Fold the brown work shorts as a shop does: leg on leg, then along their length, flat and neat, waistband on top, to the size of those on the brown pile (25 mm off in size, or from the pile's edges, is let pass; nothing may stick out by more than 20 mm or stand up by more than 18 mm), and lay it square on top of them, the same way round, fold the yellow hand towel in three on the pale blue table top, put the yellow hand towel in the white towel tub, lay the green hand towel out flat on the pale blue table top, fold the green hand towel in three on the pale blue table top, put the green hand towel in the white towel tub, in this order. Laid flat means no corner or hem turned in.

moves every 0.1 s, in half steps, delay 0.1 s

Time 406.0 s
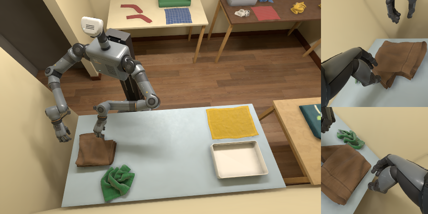C562 R328778334500600493527493404030t517524624i526570625m506570625r485571621e293732446 L389779343500600493541506591031t517477624i526429625m506429625r485429621e489727382

R499484451510504500500 L519484453510502500500e511468496
R499488461508502500500 L513486462508502502500
R500492475504502501500 L510490474506502501500
R499496485 L506494485
R499498494500500500500 L502498492
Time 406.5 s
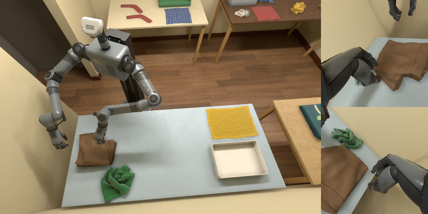C562 R328776324500600500525500403030t517524624i526570625m506570625r485571621e299729435 L392776334500600500543500590031t517477624i526429625m506429625r485429621e491722382

L500500498
hold
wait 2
Ri500501500
Rt515505500i501512500m500505501r500501500
Rt539523493i503535496m500523504r499512502
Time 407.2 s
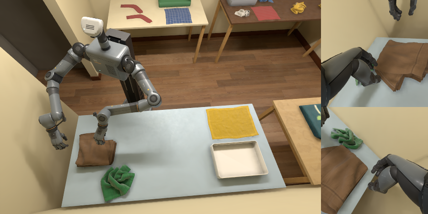C562 R328776324500600500525500403032t520524624i526573625m506571625r485571621e300729435 L392776334500600500543500590031t517477624i526429625m506429625r485429621e491722382

Rt550543478i506555485m500556496r496540499
Rt536558463i506555474m500569480r495557488
Rt502559458i504532480m500553474r495555476
Rt488538471i502513489m500526481r497533478
Rt487518487i501507493m500510490
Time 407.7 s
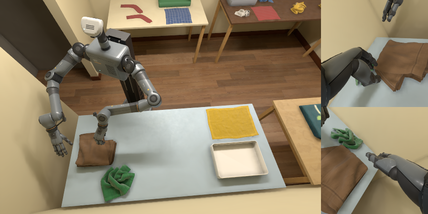C562 R328776324500600500525500403029t566597578i533637602m506649605r479639603e300729435 L392776334500600500543500590031t517477624i526429625m506429625r485429621e491722382

Rt492505497m500504496r499505494
Rt496503498
R504502499t497502499 L505502503498502501500
R511504498498502501500 L510504509495504503500
R521508497492504500500t494502500 L521506515492504506500
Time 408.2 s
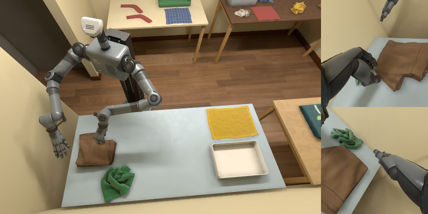C562 R329776324500600499525499403028t559603574i533642597m506653601r478644597e300729435 L393776335499600498544502590031t517477624i526429625m506429625r485429621e493722383

R532514495490506498500t498501500 L530510521488506509500
R541518491488508497500t501500500 L539516527483510510500
R548520488484508498500t502499500 L546518531481514512500
R550522489484508498500 L548518534480514516500
R551524491484508498500 L549520536480514516500
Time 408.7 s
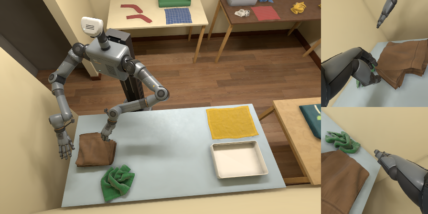C562 R340781321501599487518487402028t558603574i533642597m506653601r478644597e303737435 L403780341487598483551521583031t517477624i526429625m506429625r485429621e508720396

R552522489484508498500 L547522536478514513500
R550522489484508498500e529536500 L548520534478514513500
R550524489482508498500e531536501 L548522534480514516500
R550524489482508498500 L547522536480514516500e535504570
R547522490484508498500 L543520535482512514500
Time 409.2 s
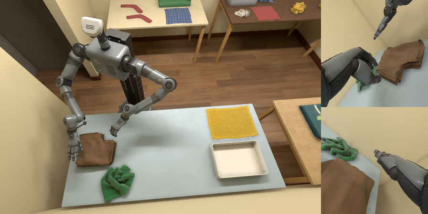C562 R354787317502596471510471405028t558603574i533642597m506653601r478644597e312747436 L415784350470589467556545570031t517477624i526429625m506429625r485429621e519718414

R543518491486508499500 L536520531484512515500
R535516492488506499500 L535516525487510513500e517566603
R528514494490504498500 L538518515488506506500
R523512497492504498500 L533516510491504502500
R517510496494504499500 L519510506493504504500e506460483
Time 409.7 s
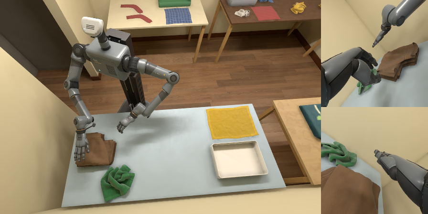C562 R363791315501592462504462408028t558603574i533642597m506653601r478644597e321755436 L424788356460581458557558558031t517477624i526429625m506429625r485429621e524724431

R513508495496502499500 L511506507495504505500e502470484
R509506498 L507504506497502503500
R504500501
hold
hold
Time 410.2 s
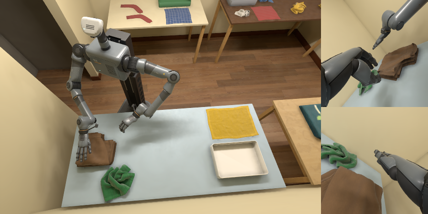C562 R365792315501592460503460408028t558603574i533642597m506653601r478644597e323756436 L426789357457579457556561556031t517477624i526429625m506429625r485429621e524720429

L500500500
hold
R500500500
R500508500e502510500 L500508502e500506498
R500522500e502524500 L500522502e500522498
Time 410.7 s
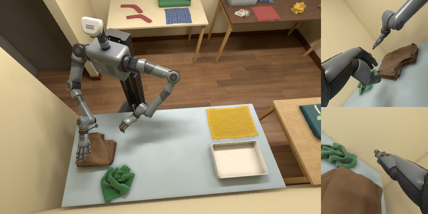C562 R365793314501592460503460408028t558603574i533642597m506653601r478644597e323757436 L426790358457579457556561556031t517477624i526429625m506429625r485429621e524720429

R500538500e500538500 L500538500e500536500
R500548500e502544500 L500548498e498548500
R500552500e504544501 L500550498e499548498
R500544500e502542500 L500544500e499542498
R500540500e500542500 L498540500e500542500
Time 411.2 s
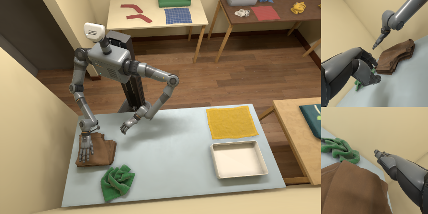C562 R365805314501592460503460408028t558603574i533642597m506653601r478644597e324768436 L426802357457579457556561556031t517477624i526429625m506429625r485429621e524732429

R500542500e500542500 L498542501e500544500
R500540500e500542500 L500540500e500542500
R500538500e498542500 L500540500e500540500
R500534500e496540499 L500534500e502536500
R498522500e494530499 L500522500e501526502
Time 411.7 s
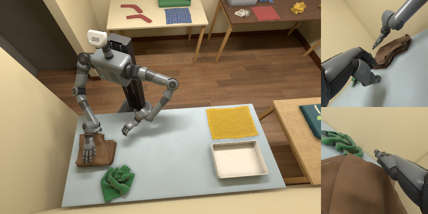C562 R365816314501592460503460408028t558603574i533642597m506653601r478644597e324779436 L426813357457579457556561556031t517477624i526429625m506429625r485429621e524743429

Re496512499 Le501510502
R500500502
hold
hold
hold
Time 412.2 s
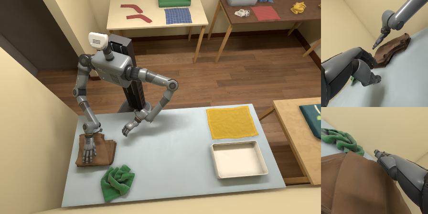C562 R365817315501592460503460408028t558603574i533642597m506653601r478644597e323781436 L426814357457579457556561556031t517477624i526429625m506429625r485429621e524745429

R500512500498502500500
R500522500
R500528500
R500532500
R500536500
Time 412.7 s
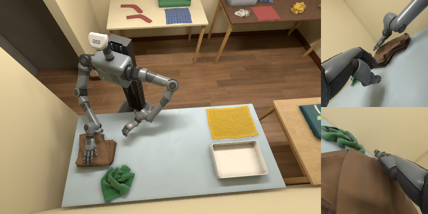C562 R365823314501591459502459409028t558603574i533642597m506653601r478644597e326783437 L426814357457579457556561556031t517477624i526429625m506429625r485429621e524745429

R500534500
R500528500
R502522500
R500514500
hold
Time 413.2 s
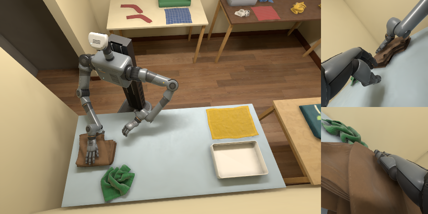C562 R366829314501591459502459409028t558603574i533642597m506653601r478644597e329785438 L426814357457579457556561556031t517477624i526429625m506429625r485429621e524745429

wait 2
R500502500
R500506500
R500510500
R500510500
R500510500r500500501
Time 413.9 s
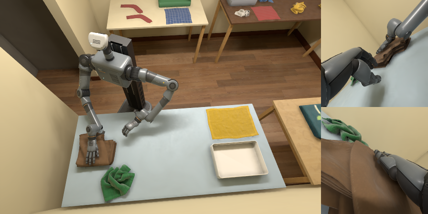C562 R365831314501591459502459409028t558603574i533642597m506653601r478644597e330785438 L426814357457579457556561556031t517477624i526429625m506429625r485429621e524745429

R500510500
R500510500
R500512500
R500512502
R500512502
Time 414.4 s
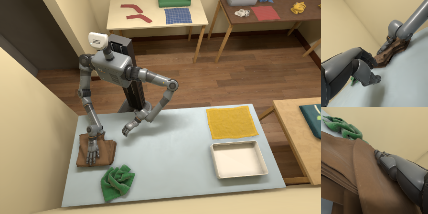C562 R366834314501591459502459409028t558603574i533642597m506653601r478645596e331786438 L426814357457579457556561556031t517477624i526429625m506429625r485429621e524745429

R500512500
R498514500
R498514500
R500514500r500498502
R500516500
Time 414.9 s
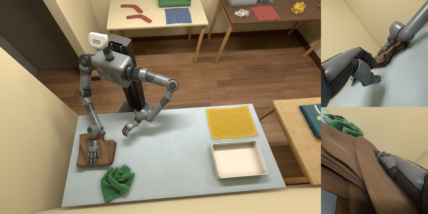C562 R366836314501591458502458409029t558603574i533643596m506653601r478646595e333787438 L426814358457579457556561556031t517477624i526429625m506429625r485429621e524745429

R498518500r500496504
R498518501m500499501
R500500500500500500500
Rr501496505
hold
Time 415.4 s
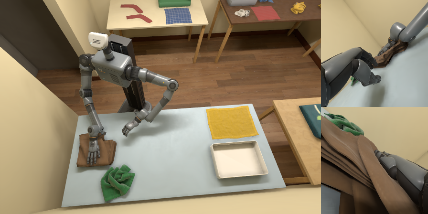C562 R366836314501590457503457410028t558603574i533643596m506653601r478645596e333787439 L426814358457579457556561556031t517477624i526429625m506429625r485429621e524745429

R498506500m500500501
hold
hold
R498506501506500499500
R498508501509500498500m500499500
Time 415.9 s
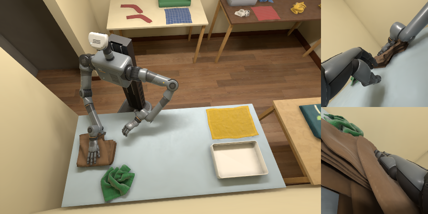C562 R366836314501591458503458409029t558603574i533643596m506653601r478644597e333787438 L426814358457579457556561556031t517477624i526429625m506429625r485429621e524745429

R498508501508498500500m500499501
R497510503508500500500
R498510501509500498500
R498510501
R498510501506500499500m500499501
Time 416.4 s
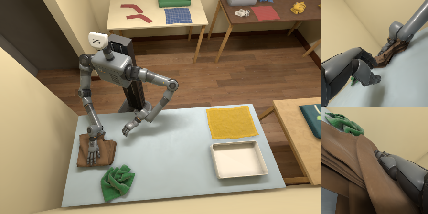C562 R366836315502593462503462408029t558603574i533643596m506653601r478645596e332786437 L426814358457579457556561556031t517477624i526429625m506429625r485429621e524745429

hold
Rt500500499r501496504
hold
hold
R498506500t499500500
R496502499t498501501r501496505
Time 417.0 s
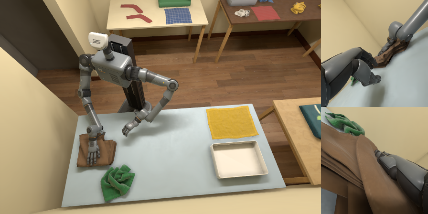C562 R366836315502593463503463407028t557603573i533643596m506653601r478644596e331785437 L426814358457579457556561556031t517477624i526429625m506429625r485429621e524745429

R496492501t496501501
R494482501t497501500
R490480500506500499500t499501500m500499500
R488480499t503499500
R480486497m500501499r500499501
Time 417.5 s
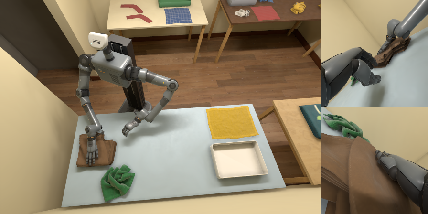C562 R363832315502594465503465406027t555604574i533643597m506652602r478641600e328783437 L426814357457579457556561556031t517477624i526429625m506429625r485429621e524745429

R472492498t502499500r500500499
R464496498r500501498
R462498497500502500500t501500500r500502498
R468500497r500502498
R474502498
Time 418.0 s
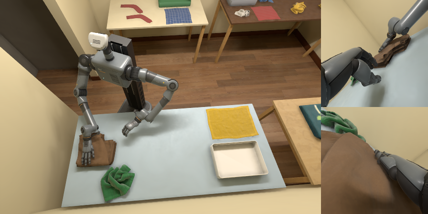C562 R355831314501594466502466406028t558603574i533643597m506653601r478643598e323782437 L426814357457579457556561556031t517477624i526429625m506429625r485429621e524745429

R482512500r500501499
R486522499r500501499
R492528500
R494528501
R496526501
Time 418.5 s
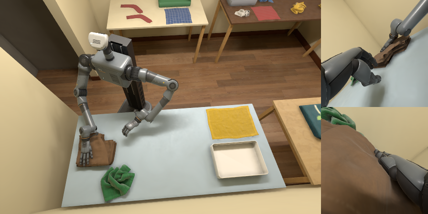C562 R352835314502594465503465406029t558603574i533643596m506654600r478645596e325783437 L426814358457579457556561556031t517477624i526429625m506429625r485429621e524745429

R496522501m500499501
R496518501
Rt499500500m500498502r500499502
hold
Ri500497503m500498502r500498503
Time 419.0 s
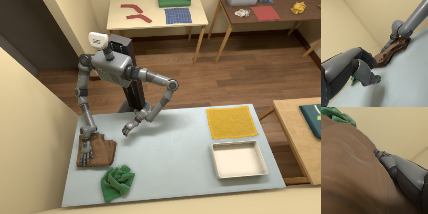C562 R352836314502593464503464407029t558603574i534644595m506653600r478646596e325783438 L426814358457579457556561556031t517477624i526429625m506429625r485429621e524745429

Rm500498502
Ri500497503m500498502r500499501
Ri500497503
R498508501t500500501i500497504m500499502r500500499
R498502501
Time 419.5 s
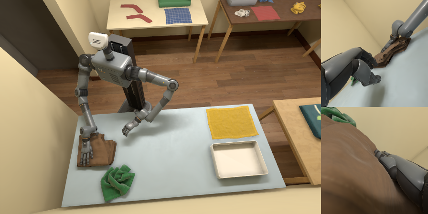C562 R352836314502593464503464407028t558603574i533643596m506653601r478644598e325784438 L426814358457579457556561556031t517477624i526429625m506429625r485429621e524745429

R496494501r500500498e485488494
R494484499r500500498
R490482500t500500499r500501497
R490482500504500501500r500502496
R480486499t499500500m500501499
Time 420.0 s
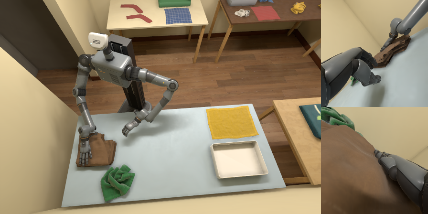C562 R350832314501594466503466406027t558603574i533641598m506652603r478642600e321781437 L426814357457579457556561556031t517477624i526429625m506429625r485429621e524745429

R471492500r500503497
R467498501500502500500i500501498
R471500500i500502498r500503496
R480510499r500502497
R485518501i500501499r500500499
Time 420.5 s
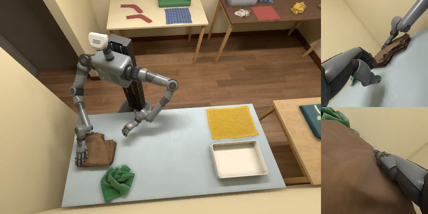C562 R343832314501594466502466406029t558603574i533643596m506653602r478645596e318779438 L426814357457579457556561556031t517477624i526429625m506429625r485429621e524745429

R492526500r500499501
R496528501
R498526501
R498520501t501501499
R498516500i500498502
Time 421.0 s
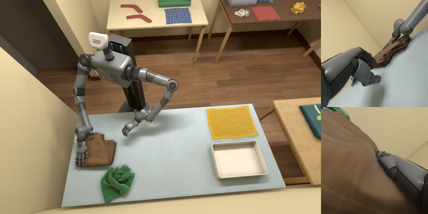C562 R342836314501594465502465406029t557603574i534644594m506654601r478645597e321781438 L426814358457579457556561556031t517477624i526429625m506429625r485429621e524745429

Ri500497503
Rm500498501
Ri500497504r500499501
R500510502t501499501m500498501
hold
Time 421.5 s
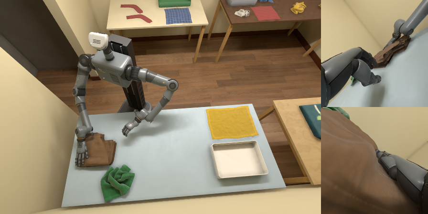C562 R342837314501594465502465406028t558604574i533644595m506653600r478644597e321782438 L426814358457579457556561556031t517477624i526429625m506429625r485429621e524745429

Rm500499502
Ri500497504m500498503
R498510501m500498503
R498502501
R500490502
R499470504506500501500
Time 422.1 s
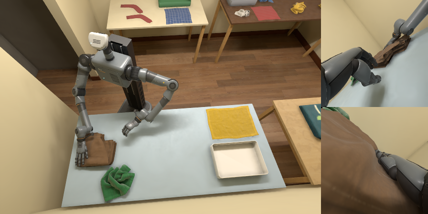C562 R342836314501594465502465406028t558603574i533643597m506652602r478644597e320781438 L426814358457579457556561556031t517477624i526429625m506429625r485429621e524745429

R501448506508498502500i500498502m500500501
R502432511508498502500i500499500m500501499
R502428517508500500500t499500500i500501498e453460499
R500430525510500500500i500502497m500500499
R499432533512500501500m500499500
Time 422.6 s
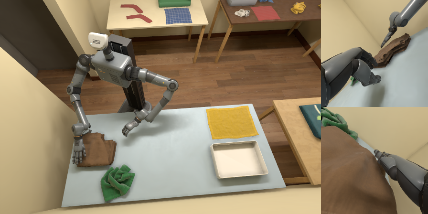C562 R342820317500596471503471404026t558603574i533641598m506650605r478644597e308772439 L426814357457579457556561556031t517477624i526429625m506429625r485429621e524745429

R498436543512500501500i500501499m500499500
R498440553512500501500m500504495
R496442561512500501500
R496446569513500499500
R496454569511500498500
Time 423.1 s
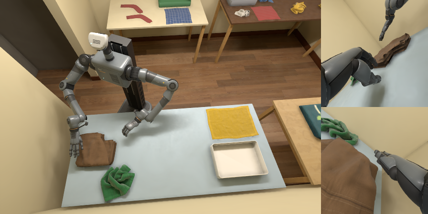C562 R341804331500598481503481402027t558603574i533643596m506650606r478644597e297765446 L426814357457579457556561556031t517477624i526429625m506429625r485429621e524745429

R496464563510500500500m500499500
R495478546
R498486528504500499500m500504495e484486515
R499494514m500506493
hold
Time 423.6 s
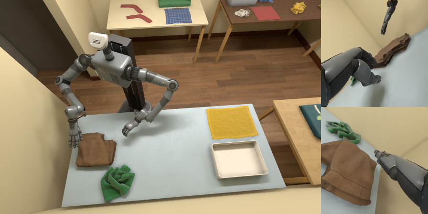C562 R340797344500599487503487401026t558603574i533643596m506648607r478644597e291762452 L426814357457579457556561556031t517477624i526429625m506429625r485429621e524745429

hold
Rm500499500
hold
R507502496
R518502492m500506493
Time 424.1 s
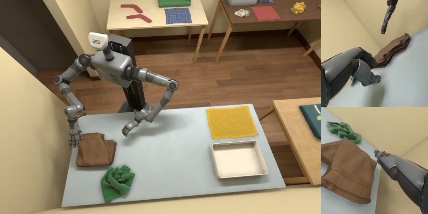C562 R341797344500599487503487401025t558603574i533643596m506647609r478644597e292762451 L426814357457579457556561556031t517477624i526429625m506429625r485429621e524745429

R534504485496500501500
R548508478494500501500
R562514471492500500500m500499500
R574518466492500500500m500499500
R577524460490500500500
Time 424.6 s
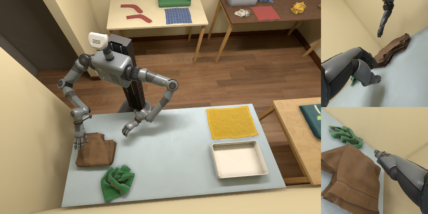C562 R355800337500598482503482402026t558603574i533643596m506647608r478644597e300767443 L426814357457579457556561556031t517477624i526429625m506429625r485429621e524745429

R575530460490500500500m500505493e552522461
R571534459490498500500e553520465
R567536458488498499500e559520468
R563538459488500499500e560520473
R559540456488500499500
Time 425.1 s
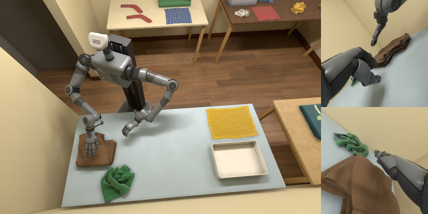C562 R374809326500596473503473404027t558603574i533643596m506650606r478644597e316773433 L426814357457579457556561556031t517477624i526429625m506429625r485429621e524745429

R556544451490500500500
R555550449490500500500m500499500
R548556452488500499500m500503496
R538562460490500498500m500504495
R521560478494500499500
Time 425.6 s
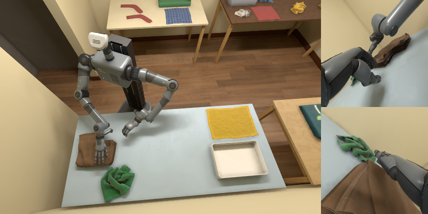C562 R388823313500594465503465407026t558603574i533643596m506649607r478644597e337776427 L426814357457579457556561556031t517477624i526429625m506429625r485429621e524745429

R506550493496500499500
R498538500
R496524501
R498512500m500499500
Rm500503496
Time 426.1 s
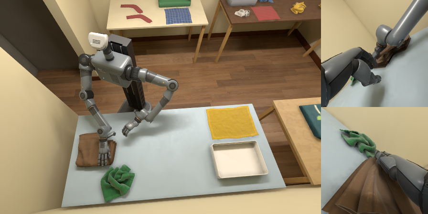C562 R389832312501593463503463407026t558603574i533643596m506649607r478644597e342778427 L426814357457579457556561556031t517477624i526429625m506429625r485429621e524745429

Rm500504495
hold
hold
R500502502
R500506500
R498512500m500499500e502498499
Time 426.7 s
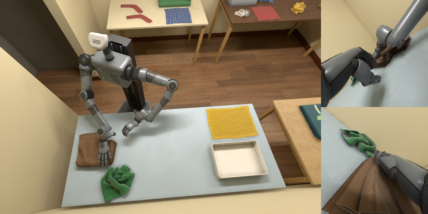C562 R389832312501593463503463407027t558603574i533643596m506650606r478644597e343779428 L426814357457579457556561556031t517477624i526429625m506429625r485429621e524745429

R500516500498500500500m500503496e504500499
R498518500m500504495
R500518502m500505493
R500516502500502500500m500501498
R500512500m500501497
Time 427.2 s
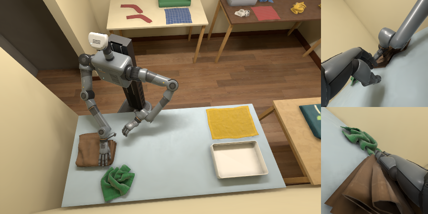C562 R389836312501592462503462408027t558603574i533643596m506651604r478644597e344779428 L426814357457579457556561556031t517477624i526429625m506429625r485429621e524745429

R498508500m500502496
Rm500502495r500500501
Rm500502494
Rm500504491
R500502500m500502498r500498502
